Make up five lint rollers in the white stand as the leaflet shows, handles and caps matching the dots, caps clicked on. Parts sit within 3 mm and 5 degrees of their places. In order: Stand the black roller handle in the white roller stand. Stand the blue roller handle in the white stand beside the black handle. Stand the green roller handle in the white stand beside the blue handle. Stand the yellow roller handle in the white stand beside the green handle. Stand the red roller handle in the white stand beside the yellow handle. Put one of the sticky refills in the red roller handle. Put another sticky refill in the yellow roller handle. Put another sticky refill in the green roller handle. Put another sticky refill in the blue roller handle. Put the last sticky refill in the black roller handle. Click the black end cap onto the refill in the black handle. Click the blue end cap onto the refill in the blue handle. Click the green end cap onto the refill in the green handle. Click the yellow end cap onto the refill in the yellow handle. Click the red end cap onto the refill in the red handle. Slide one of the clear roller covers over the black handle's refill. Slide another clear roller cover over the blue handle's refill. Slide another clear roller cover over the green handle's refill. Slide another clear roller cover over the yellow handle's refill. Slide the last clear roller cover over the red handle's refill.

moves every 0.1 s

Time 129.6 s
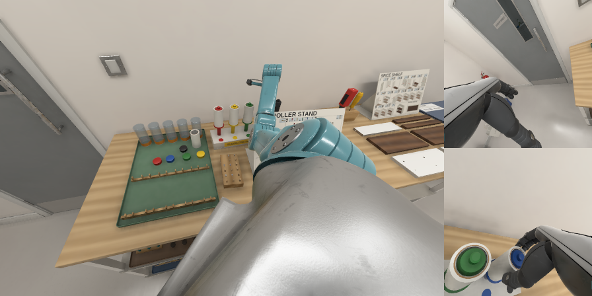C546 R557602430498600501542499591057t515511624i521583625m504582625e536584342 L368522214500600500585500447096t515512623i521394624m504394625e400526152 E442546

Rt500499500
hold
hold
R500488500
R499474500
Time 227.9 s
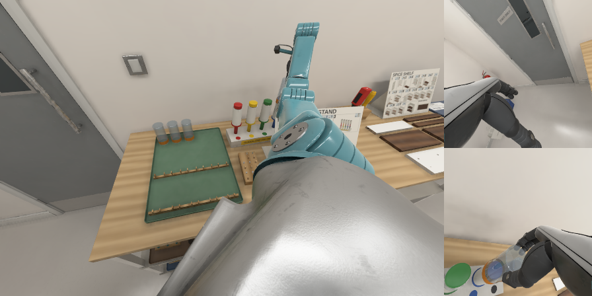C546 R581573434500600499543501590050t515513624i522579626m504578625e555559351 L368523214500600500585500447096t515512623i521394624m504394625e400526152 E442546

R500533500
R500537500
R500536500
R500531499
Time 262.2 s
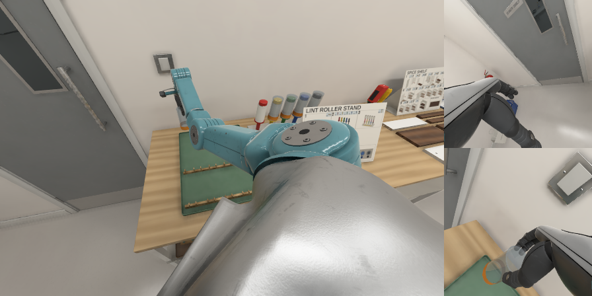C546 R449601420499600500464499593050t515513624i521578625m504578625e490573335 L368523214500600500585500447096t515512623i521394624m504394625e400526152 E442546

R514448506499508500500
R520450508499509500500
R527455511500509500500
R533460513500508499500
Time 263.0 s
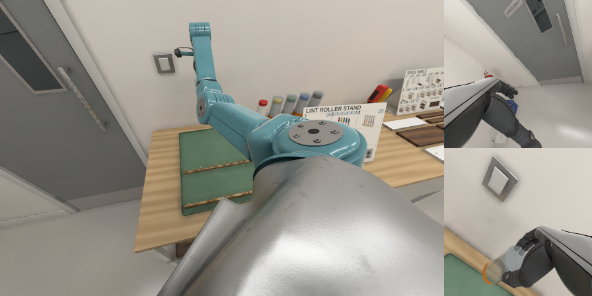C546 R475572430499600500486500599050t516513624i521578625m504578625e496558345 L368523214500600500585500447096t515512623i521394624m504394625e400527152 E442546

R551491515500508500500
R552491512500508499500
R553491508500508499500
R553491505500509500500
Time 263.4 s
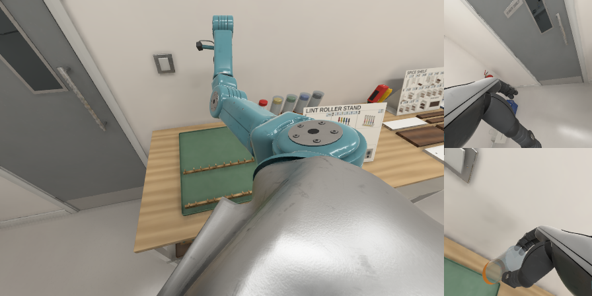C546 R497568435500600500498500600050t516513624i521578625m504578625e505557350 L368523214500600500585500447096t515512623i521394624m504394625e400527152 E442546

R553491502500509500500
R553491499500508499500
R553491495499508499500
R553491492499508500500
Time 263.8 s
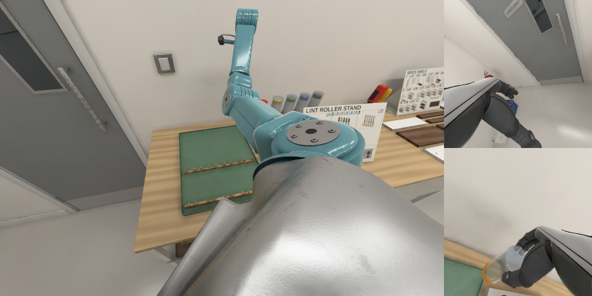C546 R520564435500600500510500599050t516513625i521578625m504578625e515557353 L368523214500600500585500447096t515512623i521394624m504394625e400527152 E442546

R553491490500508500500
R552492489500508500500
R552493489500508499500
R549495489500506499500e519499503
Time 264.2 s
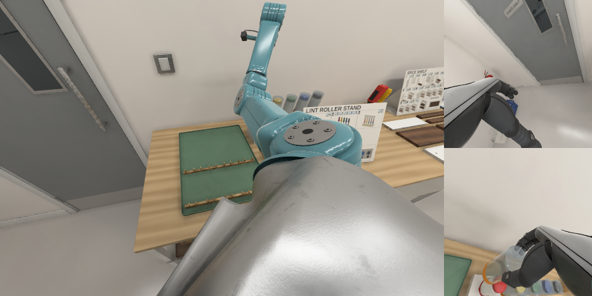C546 R545560430500600500523500597050t516513625i521578625m504578625e524558354 L368523214500600500585500447096t515512623i521394624m504394625e400526152 E442546

R539500491499504500500
R525505494
R512504497t501528495
R504502499500500499500
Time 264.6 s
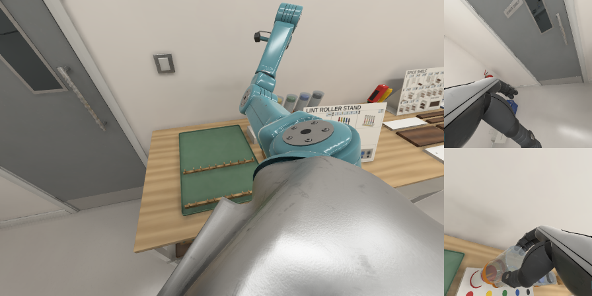C546 R555561428499600499525501597050t516513625i521578625m504578625e529559355 L368523214500600500585500447096t515512623i521394624m504394625e400526152 E442546

R500500500
hold
hold
hold
R500508501
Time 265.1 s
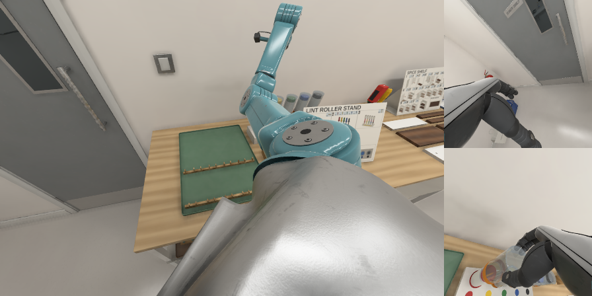C546 R555561428500600499525501597050t516513625i521578625m504578625e529559355 L368523214500600500585500447096t515512623i521394624m504394625e400526152 E442546

R500516501
R500520501500500501500
R500519500
R500515500
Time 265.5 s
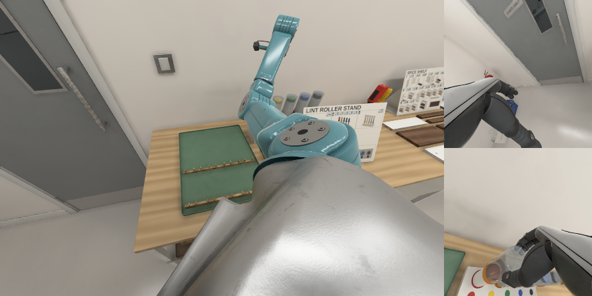C546 R555568428499600499525501597050t516513625i521578625m504578625e528564353 L368523214500600500585500447096t515512623i521394624m504394625e400526152 E442546

R500511500
R500506500
hold
hold
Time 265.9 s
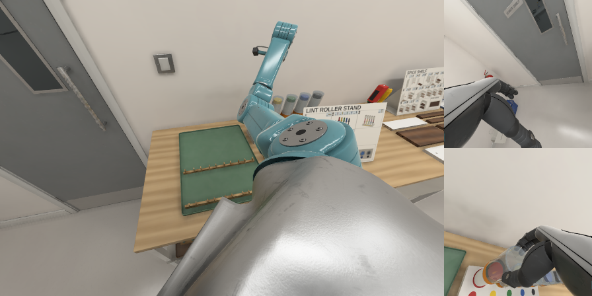C546 R555572428499600499525501597050t516513625i521578625m504578625e527566352 L368523214500600500585500447096t515512623i521394624m504394625e400526152 E442546

hold
R500511500
R500524500
R500534500
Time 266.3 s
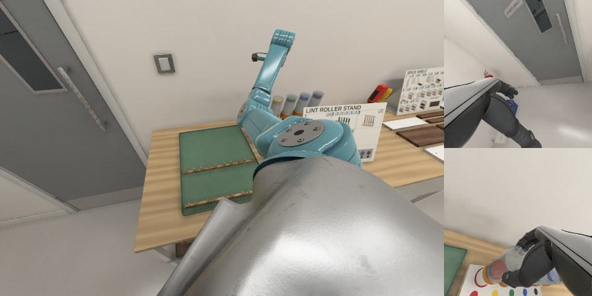C546 R555579428499600499525501597050t516513625i521578625m504578625e527569351 L368523214500600500585500447096t515512623i521394624m504394625e400526152 E442546

R500537500
R500536500
R500531500
R500522500
